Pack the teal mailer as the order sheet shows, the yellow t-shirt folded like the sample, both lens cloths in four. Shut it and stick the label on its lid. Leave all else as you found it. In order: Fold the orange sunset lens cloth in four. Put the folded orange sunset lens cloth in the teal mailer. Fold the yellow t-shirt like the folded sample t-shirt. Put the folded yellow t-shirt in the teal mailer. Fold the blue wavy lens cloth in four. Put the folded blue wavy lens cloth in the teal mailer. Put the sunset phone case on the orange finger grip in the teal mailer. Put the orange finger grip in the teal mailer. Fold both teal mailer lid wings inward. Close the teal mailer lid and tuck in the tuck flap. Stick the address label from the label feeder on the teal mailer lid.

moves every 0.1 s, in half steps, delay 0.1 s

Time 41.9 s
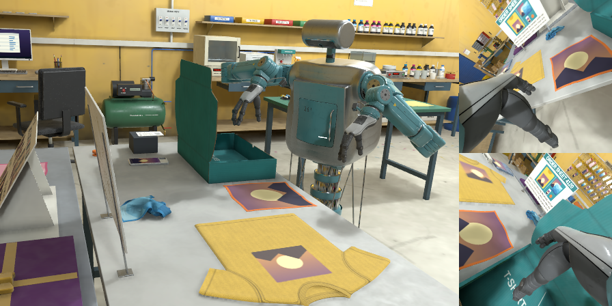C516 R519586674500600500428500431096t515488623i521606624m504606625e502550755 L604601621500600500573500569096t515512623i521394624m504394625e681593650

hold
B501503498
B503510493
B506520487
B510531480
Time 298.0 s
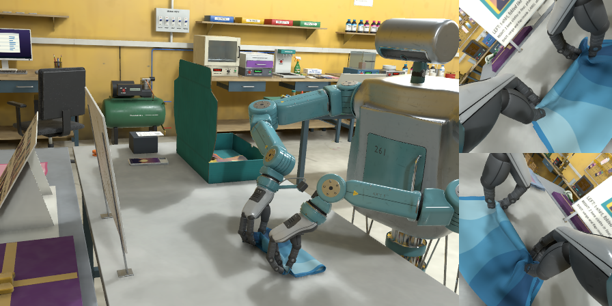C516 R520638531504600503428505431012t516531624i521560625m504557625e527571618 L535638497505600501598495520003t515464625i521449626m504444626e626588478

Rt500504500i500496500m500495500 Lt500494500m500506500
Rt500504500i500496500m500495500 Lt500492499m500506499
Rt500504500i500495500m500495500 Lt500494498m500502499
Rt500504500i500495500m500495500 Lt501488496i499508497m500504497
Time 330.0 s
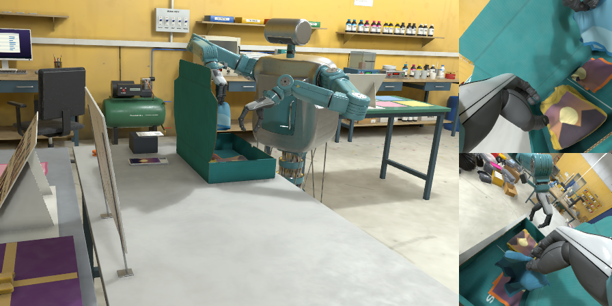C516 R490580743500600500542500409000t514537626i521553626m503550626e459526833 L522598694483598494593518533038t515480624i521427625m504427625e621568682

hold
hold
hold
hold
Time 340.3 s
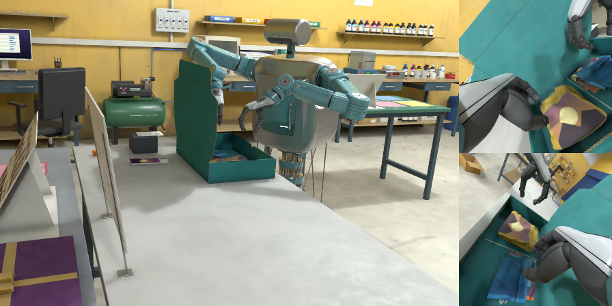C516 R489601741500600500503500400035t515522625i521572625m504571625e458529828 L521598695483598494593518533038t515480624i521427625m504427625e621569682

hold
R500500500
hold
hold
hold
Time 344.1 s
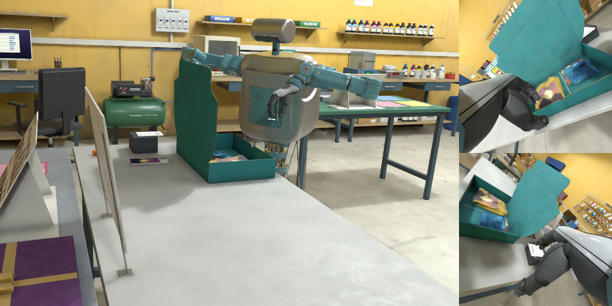C516 R452584809495599484471483406093t515493624i521601626m504601625e443544908 L551589733486598489578518560038t515480624i521427625m504427625e649558740

B471442526
B472445524
B474449523
B477454521
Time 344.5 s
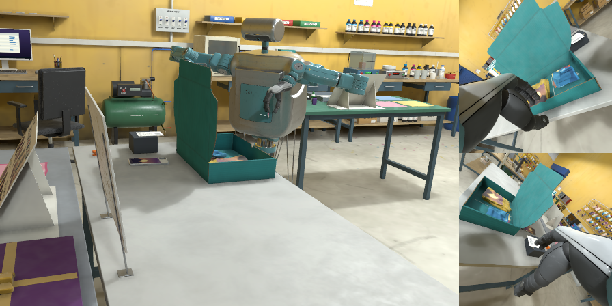C516 R443584826496599483478483404093t515493624i521601626m504601625e426544924 L548589758487598488573517566038t515480624i521427625m504427625e646558773

B480461517
B483468514
B487476511
B492485507
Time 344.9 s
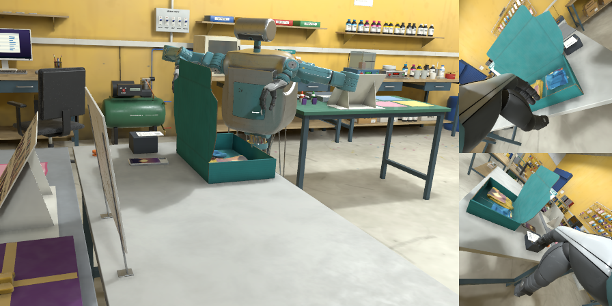C516 R437584836497599483483483403093t515493624i521601626m504601625e414544934 L545589774488598488570518570038t515480624i521427625m504427625e641558796

B497494503
B501496502
B505491506
B508483511
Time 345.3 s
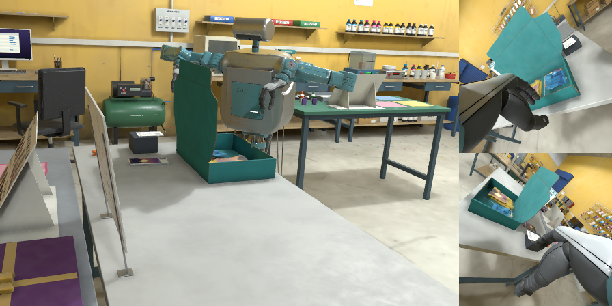C516 R435584837497599483484483403093t515493624i521601626m504601625e410544936 L545589776488598488569518570038t515480624i521427625m504427625e640558801

B511475516
B514467520
B518461525
B521456529
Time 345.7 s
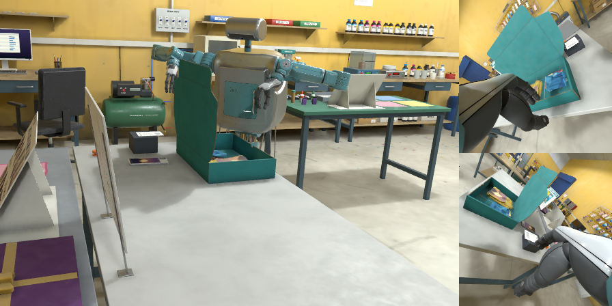C516 R426584832498599483490483402093t515493624i521601626m504601625e398544931 L538589777488598487565518574038t515480624i521427625m504427625e633558806

B523451532
B525446534
B527443537
B528440539
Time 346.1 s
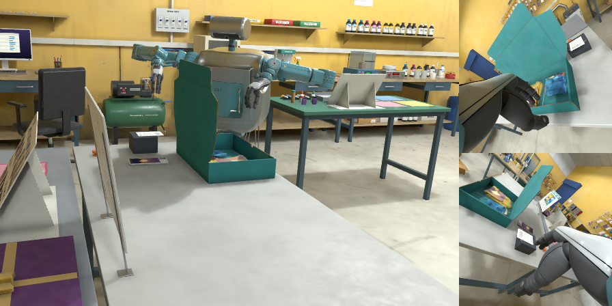C516 R408584822500599483499483401093t515493624i521601626m504601625e372544918 L526589779490598486557518580038t515480624i521427625m504427625e618558816

B530439540
B530438541
B530437541
B530437541
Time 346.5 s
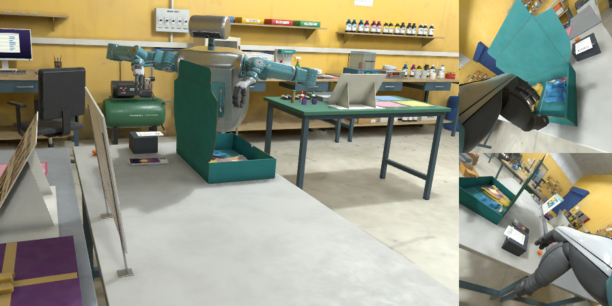C516 R389584807502599483512483402093t515493624i521601626m504601625e342544898 L511589779492598485547518587038t515480624i521427625m504427625e598558827

B530439540
B528442538
B526445536
B524449533
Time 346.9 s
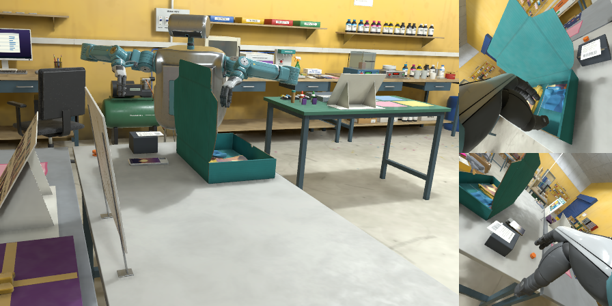C516 R372584790504599483523483404093t515493624i521601626m504601625e314544875 L496589777494598484536517592038t515480624i521427625m504427625e577558836

B522454530
B519460526
B516466522
B513472518
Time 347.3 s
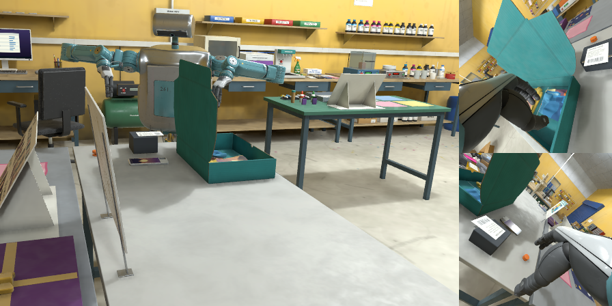C516 R361584777506599484532483407093t515493624i521601626m504601625e294544855 L486589774495598483528517594038t515480624i521427625m504427625e560558841

B509479514
B506487509
B502494504
hold
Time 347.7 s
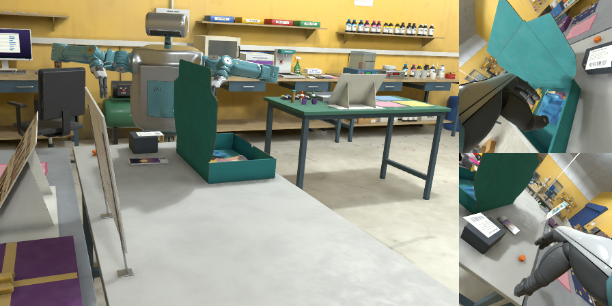C516 R356584771506599484535483408093t515493624i521601626m504601625e286544845 L481589773496598483524517595038t515480624i521427625m504427625e552558842

hold
hold
hold
hold
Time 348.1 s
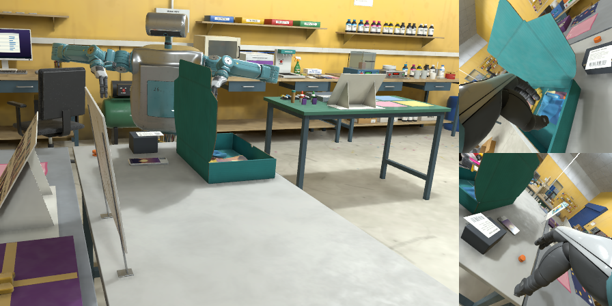C516 R357584771506599484535483408093t515493624i521601626m504601625e286544845 L482589773496598483524517595038t515480624i521427625m504427625e552558842

hold
B499498502
B497492509
B494481519
B490469531
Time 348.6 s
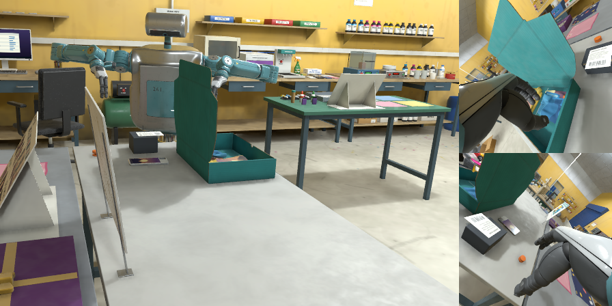C516 R357584771506599484537483409093t515493624i521601626m504601625e285544844 L482589775496598483523517596038t515480624i521427625m504427625e551558844

B486458541
B484450550
B483444556
B482441560
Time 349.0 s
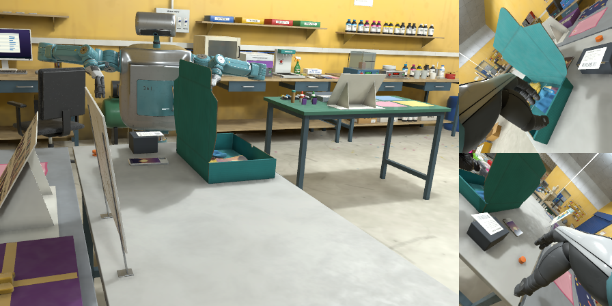C516 R352584769508599485549483414093t515493624i521601626m504601625e273544833 L476589790498598483510518598038t515480624i521427625m504427625e537558865

B482439562
B482439562
B483442559
B484447553
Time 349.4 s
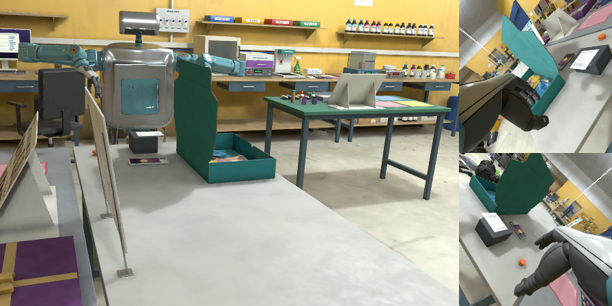C516 R347584765511599487564483425093t515493624i521601626m504601625e257544813 L464589809502598482491518598038t515480624i521427625m504427625e511558894

B486455546
B488464537
B492474527
B495485515
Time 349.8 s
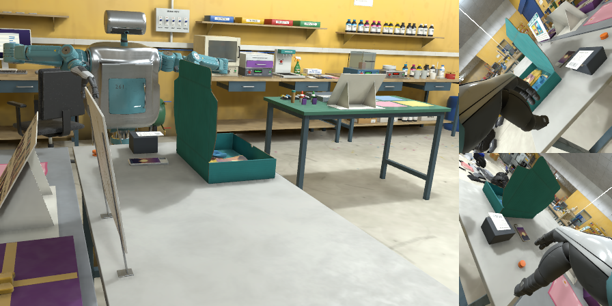C516 R344584762513599489573483434093t515493624i521601626m504601625e248544796 L454589821504598483478518596038t515480624i521427625m504427625e487558913

B499494505
B502492502
B506482504
B509470507
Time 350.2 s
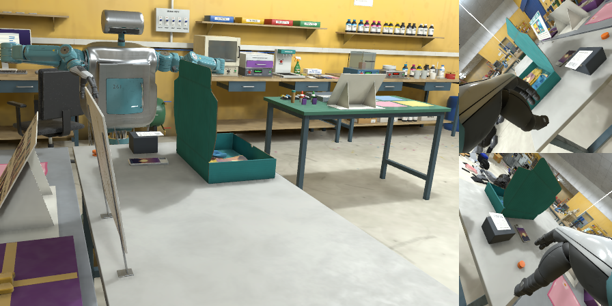C516 R343584760513599489574483436093t515493624i521601626m504601625e246544792 L452589821504598483476518596038t515480624i521427625m504427625e482558915

B512460509
B514451511
B516445513
B517440514
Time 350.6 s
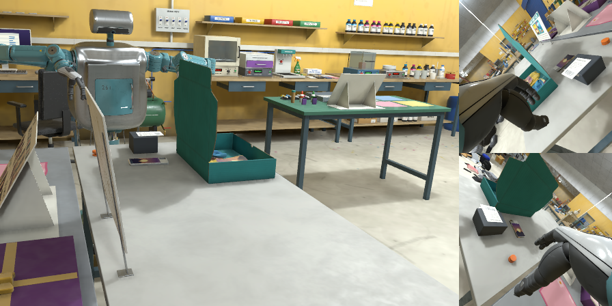C516 R333584746513599489576483438093t515493624i521601626m504601625e237544777 L441589810505598483474518595038t515480624i521427625m504427625e469558907

B518438514
B519438514
B518440514
B517444513
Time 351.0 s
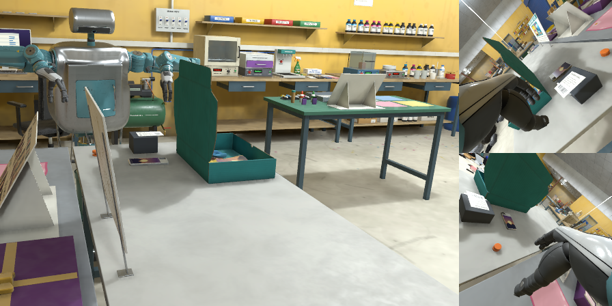C516 R319584725514599490579483441093t515493624i521601626m504601625e222544752 L424589794505598483470517594038t515480624i521427625m504427625e449558892

B515450512
B513458510
B510467508
B507477506
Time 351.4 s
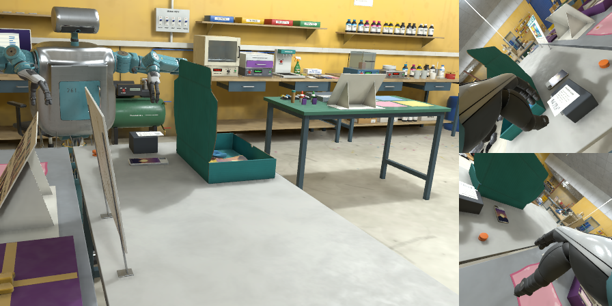C516 R309584708514599490581483444093t515493624i521601626m504601625e210544731 L411589781506598484466517593038t515480624i521427625m504427625e432558879

B503488503
hold
hold
hold
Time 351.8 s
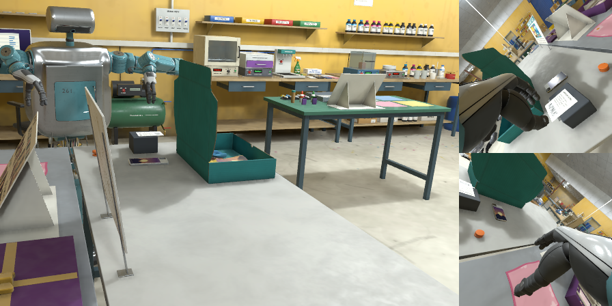C516 R307584705514599490581483444093t515493624i521601626m504601625e207544725 L409589778506598484466517592038t515480624i521427625m504427625e427558875

hold
hold
hold
hold
R516508507501500502500t500507501i500497500m500494500 L499504480501500502500t500506500i500494500m500494500
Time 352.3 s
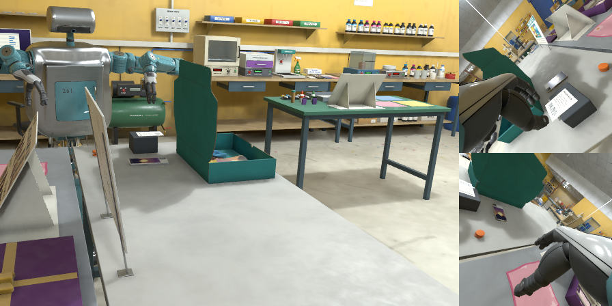C516 R307584705514599490581483444093t515493624i521601626m504601625e207544725 L409589778506598484466517592038t515480624i521427625m504427625e427558875

R536516514t500513501i500491500m500489500 L496508456503502500500t500511500i500488500m500488500
R555524519503500503500t500513500i500490499m500488500 L497514434504502502500t500516500i500484500m500484500
R566528522504500505500t500509499i500491499m500494500 L495518423507502502500t500518500i500483500m500483500
R572532526504500507500t500502500i500497500m500495500 L496518415507502502500t500519500i500483500m500483500
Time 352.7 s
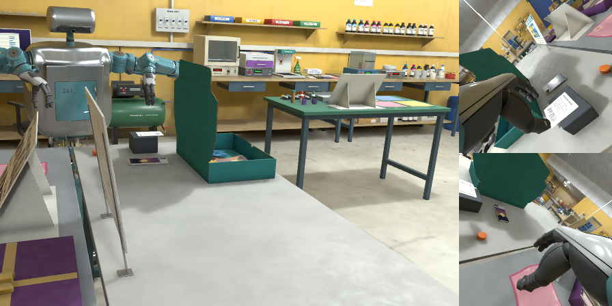C516 R314587708513599491582484444073t515504625i521592626m504591625e214540720 L408591770505599485466515593058t515489624i521416625m504416625e430561865

R574534529504500507500t500501500m500499500e603466460 L499520409507502502500i500487500m500487500
R573534527504500505500t500505500i500497500m500498500e603472470 L503522408504502502500
R570534527503500503500t500501500i500499500m500498500 L506522411504502502500t500502500
R566534525503500503500i500501500m500499500 L513524413504502502500
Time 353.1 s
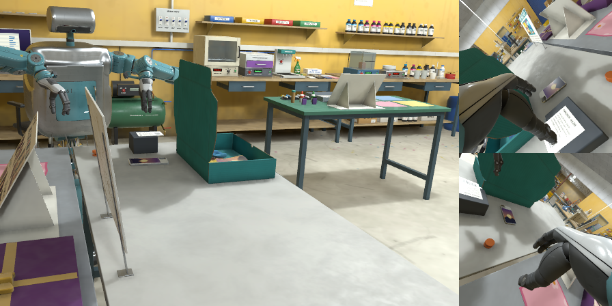C516 R329594713508600494582490444065t515508624i521589626m504588625e236533711 L408595752503600491467510594095t515508624i521397625m504398626e430567843

R565534524504498505500t500499500i500498500m500499500 L518526414504504502500
R565534524504500505500 L523530410504504502500e479504426
R563534525503500503500 L525530406504502502500e475500424
R559536523503500503500 L526532410503502500500
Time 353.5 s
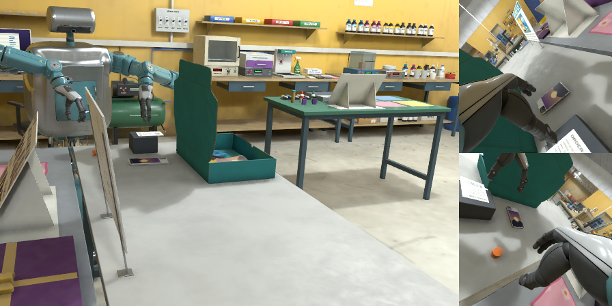C516 R343601718504600497582495444063t515508624i521586626m504586625e255533708 L410601733501600495470505595096t515508624i521397625m504398626e426569827

R554538520503500503500 L524536417503502500500
R544536515e560516506 L523536431
R534534513501500502500 L518534448500502500500
R523536509 L514536464
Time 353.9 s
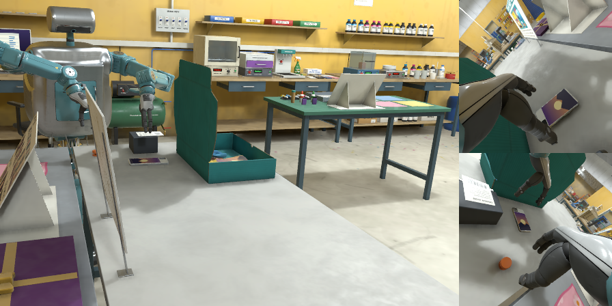C516 R355609722502600498582498443062t515508624i521586626m504586625e270536708 L415608716500600499471502596096t515509624i521397625m504398626e419570812

R515538505501500502500 L511538475500500500500
R511538504 L509542482
R511538504 L507542484500500500500
R508538504 L507542486
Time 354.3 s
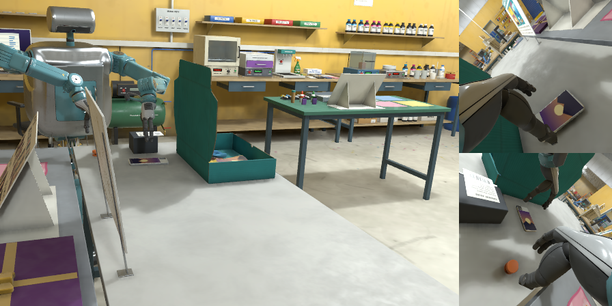C516 R359617723500600499582499443062t515508624i521586626m504586625e276541708 L417616710500600499471501596096t515509624i521397625m504398626e414572806

R507534502501498502500 L504538489500498500500
R504528502 L504532492
R504520502 L502524493
R501510502 L502512496502500499500
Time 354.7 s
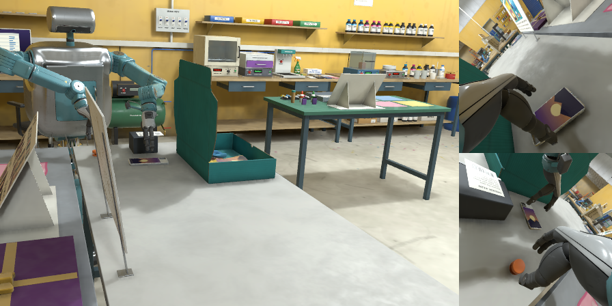C516 R360624724500600500583500444062t515508624i521586626m504586625e279546708 L418624707500600500471500596096t515509624i521397625m504398626e411575804

hold
R500500500
hold
hold
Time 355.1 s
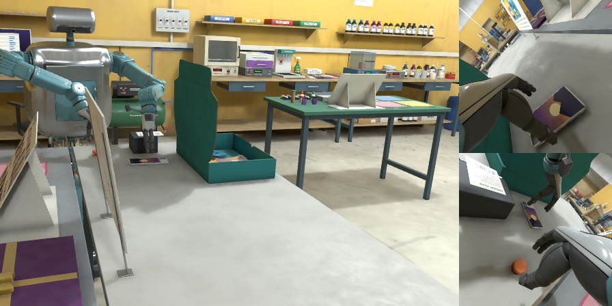C516 R360625724500600500583500444062t515508624i521586626m504586625e279547708 L418626707500600500471500596096t515509624i521397625m504398626e410576803

hold
R500510500t500502500i500498500m500497500e504500502 L500510500t500499500i500501500m500501500
R500520500t500505500i500495500m500495500 L502520499t500496501
R500530500m500495500 L503532500t500491502i500503501m500503500
R500536500i500498500m500499500 L503538500t500501500i500501500m500501500
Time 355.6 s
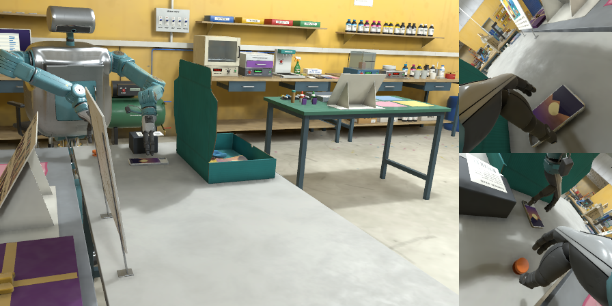C516 R360628724500600500583500444056t515511624i521582626m504583625e280548709 L418628707501600500471500596093t515506625i521399625m504398625e410576803

R501540502t500507500i500496500m500498500 L502540499t500503499
R503538500t500501500i500499500m500499500 L502538499i500499500m500499500
R500530500t500505500i500495500m500497500 L502532499i500495499
R500522500t500497500i500501500m500499500 L502524499
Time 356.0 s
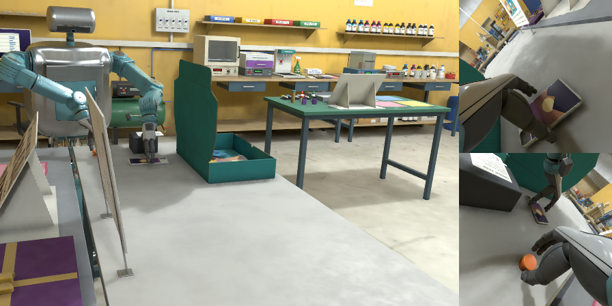C516 R361636724500600500583500444049t515516625i521579626m504581625e282554709 L419636707500600500471500596092t515507624i521402627m504399626e407580802

R500512500 Li500499499
Rt500497500m500501500e503498500 L500504500
hold
hold
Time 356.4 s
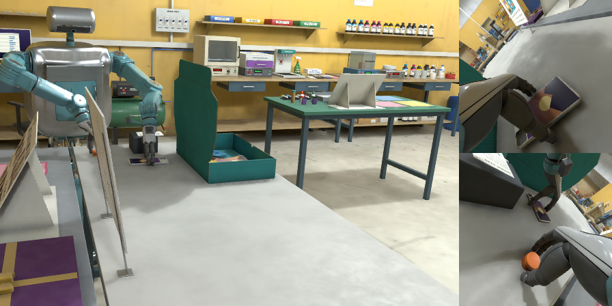C516 R361638724500600500583500444051t515514625i521580626m504580625e282556709 L419639707500600500471500596093t515508624i521400625m504399625e406581801

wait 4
R503500500
hold
hold
hold
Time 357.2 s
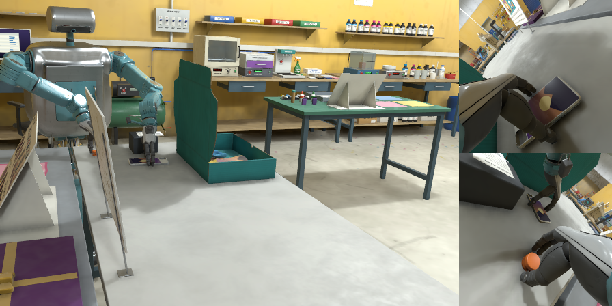C516 R361638724500600500583500444052t515514625i521580626m504580625e283555709 L419639707500600500471500596093t515508624i521399625m504399625e406581801

Rt500503500i500497500m500497500 Lt500496500i500503500m500502500
Rt500505500i500495500m500495500 Lt500493500i500506500m500505500
Rt500505500i500495500m500495500
Rt500505500i500495500m500495500 Lt500494500i500505500m500505500
Rt500504500i500494500m500495500 Lt500494500i500505500m500505500
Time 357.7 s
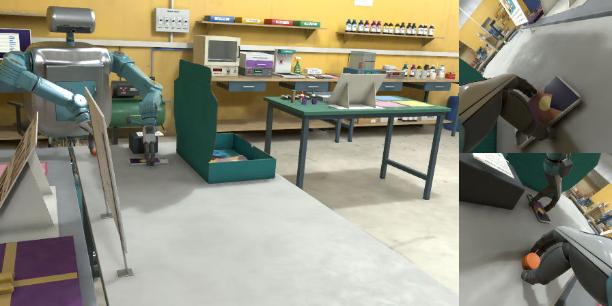C516 R361638724500600500583500444042t515518625i521575626m504575625e283555709 L419639707500600500471500596082t515501624i521405625m504403625e406581801

Rt500504500i500494500m500495500 Lt500493500i500505500m500505500
Rt500504500i500494500m500495500 Lt500498500i500501500m500505500
Rt500505500i500494500m500495500 Lt500498500i500501500m500500499
Rt500505500i500494500m500495500 Lt500493501i500505501m500501500
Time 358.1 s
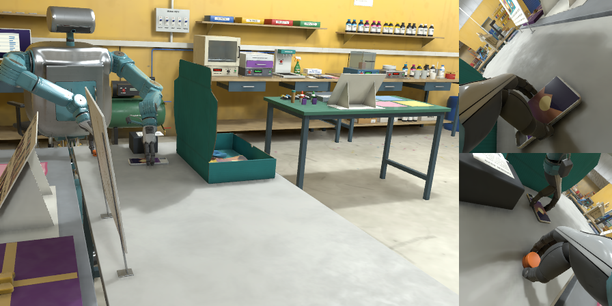C516 R361638724500600500583500444031t515522625i521568626m504569625e282555709 L419639707500600500471500596075t515498624i521408625m504408625e406581801

Rt500500499i500499500m500495500 Lt500487501i500508501m500502500
Rm500495500 Lt500484500i500510500m500505500
Rt500505499i500495499m500499499 Li500510500
Rt501512498i500492498m500499499
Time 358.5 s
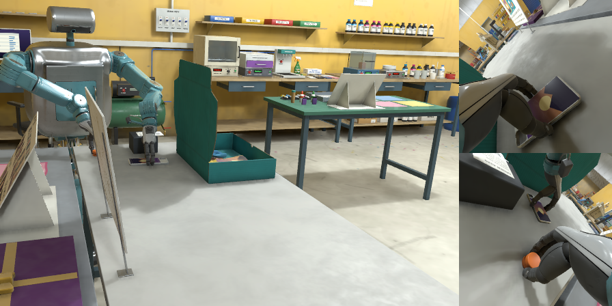C516 R361638724500600500583500444029t515522624i521567626m504564626e282555709 L419639707500600500471500596073t515496624i521408625m504407625e406581801

Rt501513498i500492498 Lt501486500
Rm500498499
Ri499492498
Rm500497499
